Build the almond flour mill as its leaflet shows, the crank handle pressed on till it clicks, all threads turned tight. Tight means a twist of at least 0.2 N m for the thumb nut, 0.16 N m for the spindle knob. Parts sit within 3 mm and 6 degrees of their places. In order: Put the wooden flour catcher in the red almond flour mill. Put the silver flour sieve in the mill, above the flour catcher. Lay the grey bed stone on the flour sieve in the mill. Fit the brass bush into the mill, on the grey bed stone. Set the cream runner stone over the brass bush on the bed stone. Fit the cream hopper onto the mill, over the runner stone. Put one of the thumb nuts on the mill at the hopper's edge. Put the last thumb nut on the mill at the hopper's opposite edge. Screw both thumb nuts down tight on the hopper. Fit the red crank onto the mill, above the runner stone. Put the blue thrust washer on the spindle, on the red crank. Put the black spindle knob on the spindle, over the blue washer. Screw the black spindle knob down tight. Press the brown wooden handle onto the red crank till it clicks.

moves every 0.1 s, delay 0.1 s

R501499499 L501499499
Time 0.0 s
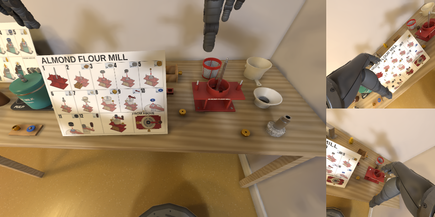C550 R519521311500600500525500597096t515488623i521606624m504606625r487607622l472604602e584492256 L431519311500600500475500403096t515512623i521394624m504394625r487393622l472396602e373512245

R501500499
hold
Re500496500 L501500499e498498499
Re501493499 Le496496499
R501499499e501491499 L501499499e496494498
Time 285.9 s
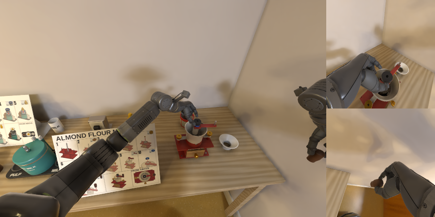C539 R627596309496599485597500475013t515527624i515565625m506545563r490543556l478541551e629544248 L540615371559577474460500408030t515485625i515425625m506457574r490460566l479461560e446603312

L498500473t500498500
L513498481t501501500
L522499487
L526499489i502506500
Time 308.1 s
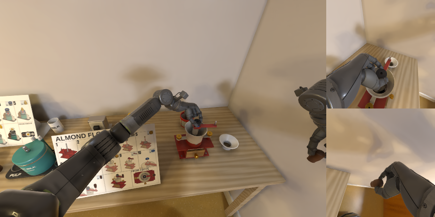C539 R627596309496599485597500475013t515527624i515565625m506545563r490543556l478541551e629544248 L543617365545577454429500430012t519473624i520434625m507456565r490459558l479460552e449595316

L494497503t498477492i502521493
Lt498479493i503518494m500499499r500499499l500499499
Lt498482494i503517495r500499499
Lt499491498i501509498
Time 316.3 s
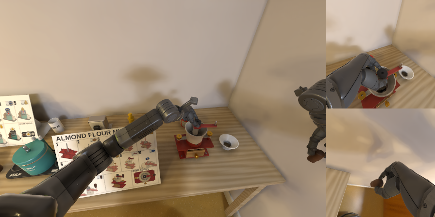C539 R627596309496599485597500475013t515527624i515565625m506545563r490543556l478541551e629544248 L542616366563577490485500401016t515474624i514430625m506456573r490460565l479461558e441604310

L499499501500518500500t505460482i508542480m500500497r500500497l501499498
L499499502500524500500t504463484i507541482m500500497r500500497l501499498
L500499502500526499500t502467486i506536485m500500497r500500497l501499498
L501498501500526499500t499468487i506534487m500500497r500499497l500500498
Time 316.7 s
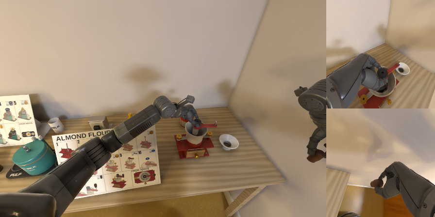C539 R627596309496599485597500475013t515527624i515565625m506545563r490543556l478541551e629544248 L542616366559577477465500406015t519474624i515431625m506456569r490460561l479460555e440600313

L501497501499525500500t496471489i505530489m500500497l500500498
L500496499499518500500t494474491i505527491m500500497r500499498l500500498
L499497498500509499500t492475492i504525492m500500497r500499498l500499498
Lt494477493i504523493m500499498
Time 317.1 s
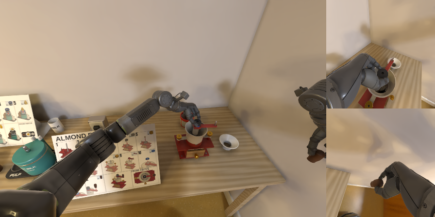C539 R627596309496599485597500475013t515527624i515565625m506545563r490543556l478541551e629544248 L543616366550577460438500422015t520474624i515432625m506456565r490459558l479459553e444595316

Lt495479493i504522493r499499499l500499499
L496498500t495480493r499499499
Lt496488497i502514497r500499500
Lt499498500i500503500r501500500
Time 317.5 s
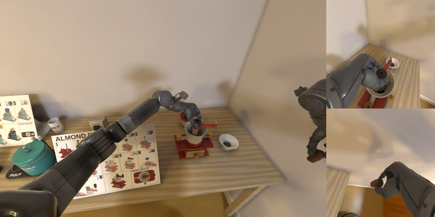C539 R627596309496599485597500475013t515527624i515565625m506545563r490543556l478541551e629544248 L543616366550577459436500423015t519474624i515431625m506455563r490458556l478458551e444595316

Lt500501500i499499500
Lt500501500i500499500r500501500
Lt500502499i500499499
Lt499502500i500499500
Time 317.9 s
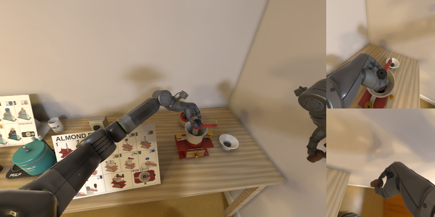C539 R627596309496599485597500475013t515527624i515565625m506545563r490543556l478541551e629544248 L542616366550577459436500423019t519476625i514428626m506455563r491458556l478458551e444594317

Lt498508500i500494500m500501503r500501502l500501501
Lt497506500i500494500m500502507r500501506l500502505
Li500497500m500502508l500501503
Lt498501500i501501500m500500506l501502503
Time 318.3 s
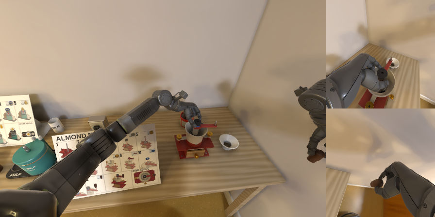C539 R627596309496599485597500475013t515527624i515565625m506545563r490543556l478541551e629544248 L542616366549577459436500423027t517482625i514423626m506456566r491460559l478459553e444594317

L499499499500498500500m500499504r500500502l501502503
L498499498500491500500m500499503r500500502
L497500497500482500500i500501500r500500502
L497500496500472500500r500500502l500500501
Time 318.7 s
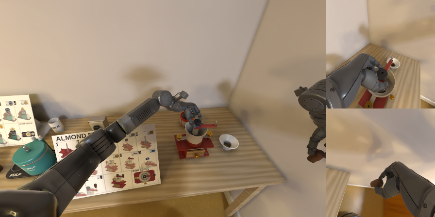C539 R627596309496599485597500475013t515527624i515565625m506545563r490543556l478541551e629544248 L542616366551577461440500420028t516483625i515424626m506456573r491460563l479462557e443595316

L497498495500467500500l500500501
L498498496500470499500r499500502
L499498497500478499500l500499501
L499499499500488500500
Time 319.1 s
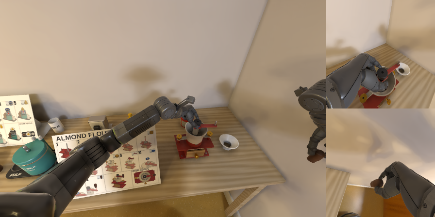C539 R627596309496599485597500475013t515527624i515565625m506545563r490543556l478541551e629544248 L542616366562577484476500403028t516483625i515424626m506456574r490460565l479462558e439601312

L499498500500495500500
hold
hold
hold
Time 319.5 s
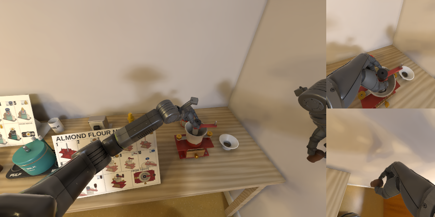C539 R627596309496599485597500475013t515527624i515565625m506545563r490543556l478541551e629544248 L542616366564577491487500401028t516483625i515424626m506456574r490460566l478461559e440603311

L498499499t500494500i500506500
Lt500489500i500511500
L498499499500501500500t500488498i501511498m500500499r500500499
L498499499t501476493i503525492m500500497r500500497l501500498
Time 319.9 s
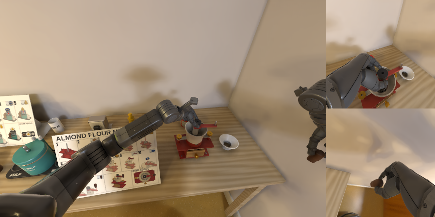C539 R627596309496599485597500475013t515527624i515565625m506545563r490543556l478541551e629544248 L542616366564577491486500401020t516478625i515428626m506456574r490460566l478461559e440603311

L498499499500501500500t504463484i506538482
Lt505460481i507541479m500500497r500500497l501500497
Lt505458480i507543478m500500497r500500497
L498498499500501500500m500500497r500500497l501500498
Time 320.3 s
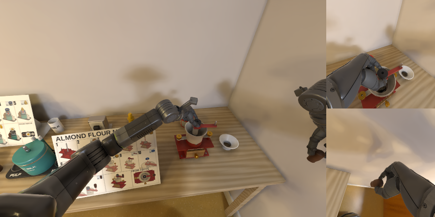C539 R627596309496599485597500475013t515527624i515565625m506545563r490543556l478541551e629544248 L542616366563577490485500401015t515473624i516430625m506456571r490460563l479461557e439603311

L498498500500502500500t505460481m500500497r500500497l500500498
L498498501500504500500t505462483i506541481m500500497l500500498
L498499501500506500500t505465485i506539483m500500497r500499497l500499498
L498499501500508500500t504467486i505536485m500500497l500499498e496491505
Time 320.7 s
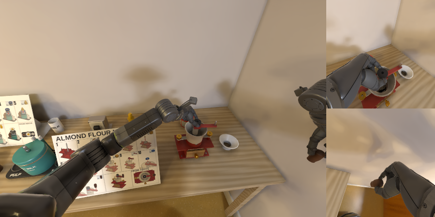C539 R627596309496599485597500475013t515527624i515565625m506545563r490543556l478541551e629544248 L542616366563577488482500402015t515473624i516430625m506456567r490460560l479461554e439602312

L499498500500509500500t503469488i505534487r500499498
L499498500500508500500t502471489i505532488m500499498r500499498l500499499
L499498500500505499500t500472490i504530489l500499499
L499498499t499473490i504528490r500499499
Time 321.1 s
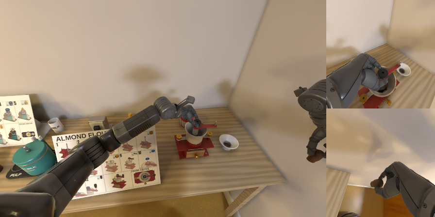C539 R627597309496599485597500475013t515527624i515565625m506545563r490543556l478541551e629544248 L542616366561577482471500404016t518474624i515431625m506456564r490459557l478459552e438599313

Lt499474491i505526491r500499499l500499499
Lt499475492i504525492
Lr500499499
L499498499500503500500t499473491i504527491
L499498499500507500500
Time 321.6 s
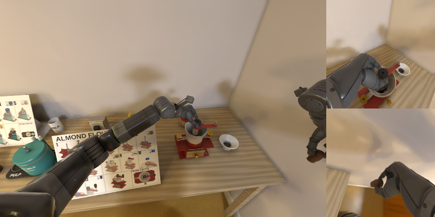C539 R627597309496599485597500475013t515527624i515565625m506545563r490543556l478541551e629544248 L542616366561577481470500405017t518475624i514431625m506455563r490458556l478458551e438599313

L499498499500509500500t499472490i505528490
L499499500500510500500
L499498499500509500500
Lt497471489i505528490
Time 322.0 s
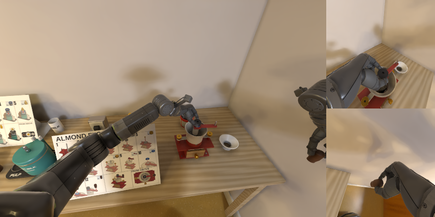C539 R627597309496599485597500475013t515527624i515565625m506545563r490543556l478541551e629544248 L542616366559577474460500409016t519475625i515432625m506455563r490457556l478458551e438597314

hold
L499498498
Lt495470489i505529490
L499498498499502500500
L499498499499505500500
L499498499499509500500
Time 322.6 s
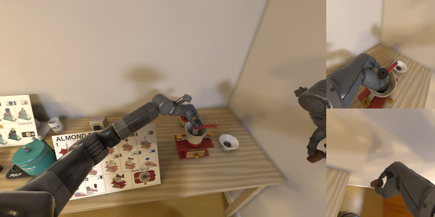C539 R627597309496599485597500475013t515527624i515565625m506545563r490543556l478541551e629544248 L542616366558577473457500410016t519474625i515431625m506455563r490457556l478458551e438597315

L499498499500511500500t495471489
L500498499500511500500
Lt494472490i505528490
hold
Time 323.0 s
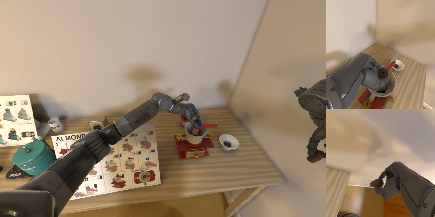C539 R627597309496599485597500475013t515527624i515565625m506545563r490543556l478541551e629544248 L542616366554577466446500416016t519475625i514431625m506455563r490457556l478458551e441595316

hold
R494499504500495500500e497495505 Lt496486496i503515496
R487499511500488500500e495489507 Lt501500500i500501500
R475500524500477500500e490481514 Lt500501500i500499500
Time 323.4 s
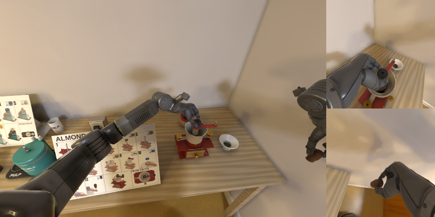C539 R626597310497599485598500479013t515527624i515565625m506545563r490543556l478541551e629543248 L542616366554577466446500416017t519475625i514431625m506455563r490457556l478458551e440595316

R466501533500468500500e487484520 L498497499t500501500i500499500
R460502541500461500500e486491523 L496492500t499502500i500499500
R458503543500459500500e487498522 L493485502t499503500i500499500
R456503545501457500500e488503521 L487476506t498507500i500494500m500501504r500500503l501502503
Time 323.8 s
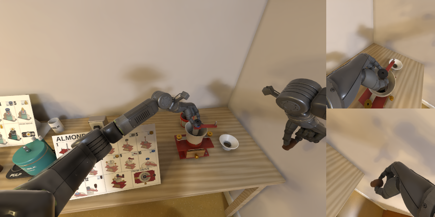C539 R613598325503599485597500524013t515527624i515565625m506545563r490543556l478541551e625537255 L542615366553577465445500417021t519477625i514427625m506455563r490457556l478458551e441594316

R455503545501456500500 L481472507t498505500i501494500m500501506r500501504l500501503
R455503546501456500500 L470471500501500502500t497503499i501498500m500500506r500502507l501502506
R455503546500456500500 L461475488503500505500m500500506l500501504e464487500
R456502545500456501500 L453478473505499508500t498500500i500502500m500500505r500500503l500500503
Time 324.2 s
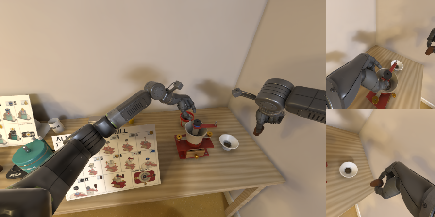C539 R594600346512599490560501580013t515527624i515565625m506545563r490543556l478541551e618539266 L530603367551579466445500416028t516482624i515423625m506456570r490459563l478460556e431589318

R456502544501456501500 L448481462506499510500r500500502l500500502
R459502541501459501500e484509520 L446484457506498511500m500500502r500500502
R463502538501462500500e482506520 L447485456506498511500
R473501530501471501500 L447485456506499511500r500500502l501500501
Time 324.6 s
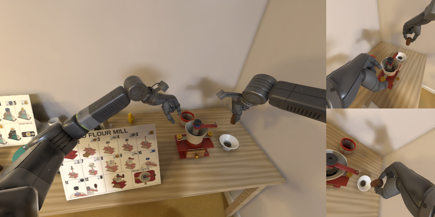C539 R580601361516599496513502599013t515527624i515565625m506545563r490543556l478541551e614541272 L512597354542587474447500415027t515483625i515424625m506456574r490459565l478460558e415585314

R483500519501481501500 L447485456506499512500
R493500508501491501500 L450486458505499511500
L455487461505499510500
R501499499 L466490470503499508500
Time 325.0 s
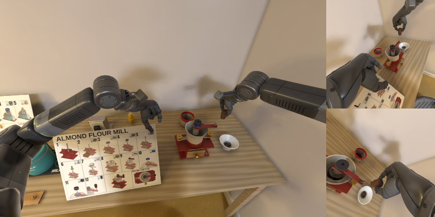C539 R574602369516599500489501599013t515527624i515565625m506545563r490543556l478541551e609543277 L491592338529594483449500414027t515482625i515424625m506456574r490459566l479460559e396578305

L479493480502500505500
L491497491501500503500
L497499497
hold
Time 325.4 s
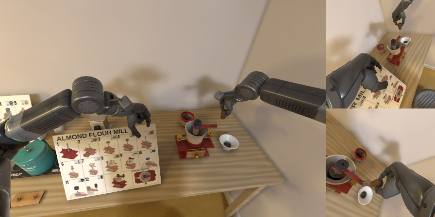C539 R574602369515599501489501599013t515527624i515565625m506545563r490543556l478541551e610544277 L483590332523596487450500413027t515482625i515424625m506456574r490459566l479460559e388573299

hold
hold
hold
Rt502516495i502487496
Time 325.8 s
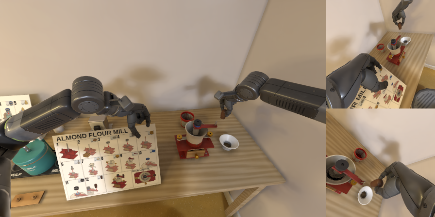C539 R574602369515599501489501599013t515527624i515565625m506545563r490543556l478541551e610544277 L482590332522596486450499413027t515482625i515424625m506456574r490459566l479460559e388573299

hold
hold
R502499499 L502499499
hold
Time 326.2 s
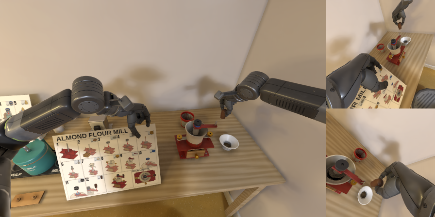C539 R574602369515599501489501599012t515528624i515566626m506545563r490543556l478541551e610544277 L482590332522596486450499413027t515482625i515424625m506456574r490459566l479460559e388573299

L502499499
hold
hold
hold
Re501506500
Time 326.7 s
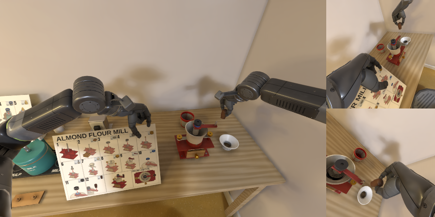C539 R574602369515599501489501599012t515528624i515566626m506545563r490543556l478541551e610544277 L483590332522596486450499413027t515482625i515424625m506456574r490459566l479460559e388573299

R500499499e502516500 Le502501501
Re503526500
Re502528500
Re500530501
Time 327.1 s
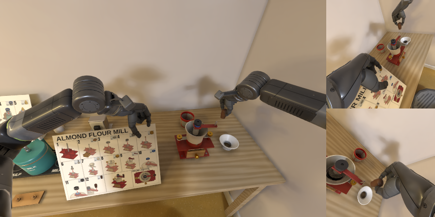C539 R574602369515599501489501599012t515528624i515566626m506545563r490543556l478541551e610549277 L483590332522596486450499413027t515482625i515424625m506456574r490459566l479460559e389573300

Re499529500
Re497528501
Re495528501 L500498499
Re493528502
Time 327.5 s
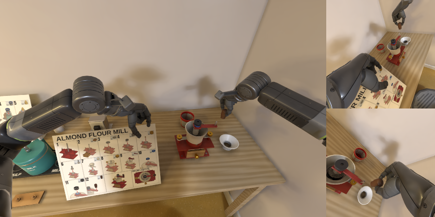C539 R574602369515599501489501599012t515528624i515566626m506545563r490543556l478541551e610561277 L483590332522596486450499413027t515482625i515424625m506456574r490459566l479460559e388573299

Re492526502
Re490526502
hold
hold
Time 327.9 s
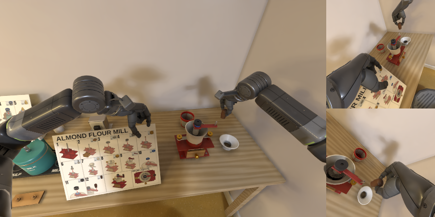C539 R574602369515599501489501599012t515528624i515566626m506545563r490543556l478541551e607573278 L483590332522596486450499413027t515482625i515424625m506456574r490459566l479460559e388573299

hold
R501499499t501514496i502485496
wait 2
R495502497501500502500
R490506495502500504500
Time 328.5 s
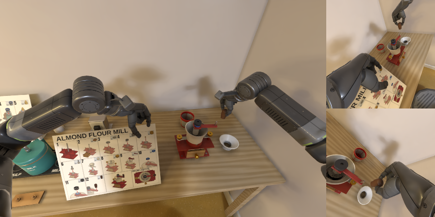C539 R574602369515599501489501599012t515528624i515566626m506545563r490543556l478541551e607573278 L483590332522596486450499413027t515482625i515424625m506456574r490459566l479460559e388573299

R487510495502500505500
R488510496501500505500
R492509497501500503500
R497507498
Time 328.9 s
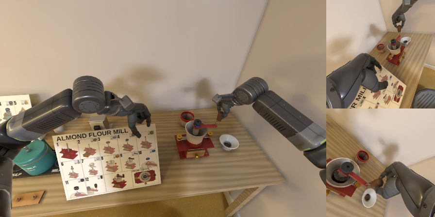C539 R569606368510600503489498599012t515528624i515566626m506545563r490543556l478541551e607577277 L483590332522596486450499413027t515482625i515424625m506456574r490459566l479460559e388573299

R500506498
R500506498
hold
hold
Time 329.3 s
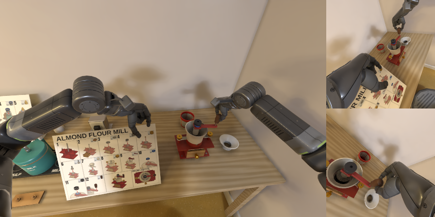C539 R568609368509600503489497599012t515528624i515566626m506545563r490543556l478541551e607578276 L483590332522596486450499413027t515482625i515424625m506456574r490459566l479460559e388573299

hold
R500502499t502518495i504480494
R500506498t503531488i506467486m500499501r500500501l500500501
R500509498t505542479i508458477
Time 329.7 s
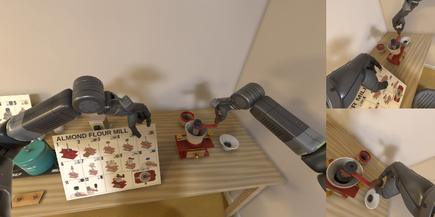C539 R568610368509600503489497599012t515528624i516565626m506545563r490543556l478541551e607579276 L483590332522596486450499413027t515482625i515424625m506456574r490459566l479460559e388573299

R501509498t506542478r499500500
R501510498t509543477i508458476m500501499r500500499l500500499
R501510498r500500499
R501510499t511542478
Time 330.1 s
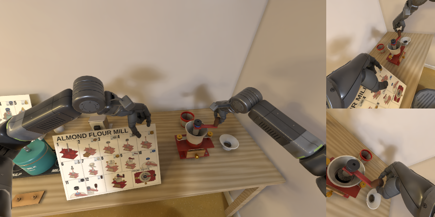C539 R568614368509600504489497599010t511531623i516565625m506545563r490543556l478542551e607581275 L483590332523596486450499413027t515482625i515424625m506456574r490459566l479460559e389573300

R501511499
R501514499
R501516498
hold
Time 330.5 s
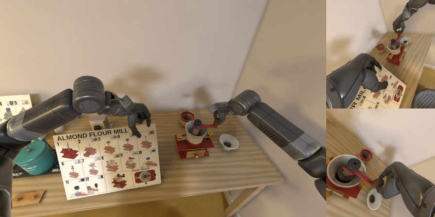C539 R568615368509600505489496599009t511531623i515565625m506545563r490543556l478541551e607582275 L483590332523596486450500413027t515482625i515424625m506456574r490459566l479460559e389574300

R501510498t509540479i509456475
R501503499
R502496499
R501492499
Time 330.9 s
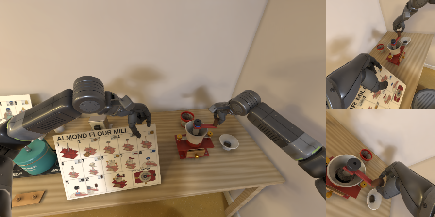C539 R568615368509600504490497599009t511532623i515566625m506545563r490543556l478541551e607582275 L483590332523596486450499413027t515482625i515424625m506456574r490459566l479460559e389574300

R500489499
R499488498
R499488498
R500491498
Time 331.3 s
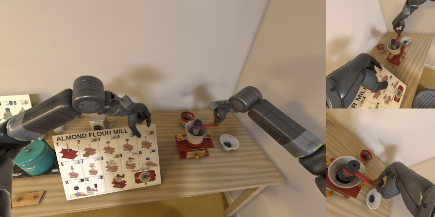C539 R567612367509600503489498599009t512532623i516566625m506545563r490543556l478541551e606581275 L483590332523596486450499413027t515482625i515424625m506456574r490459566l479460559e389573299

hold
hold
hold
R503499500
R504502502
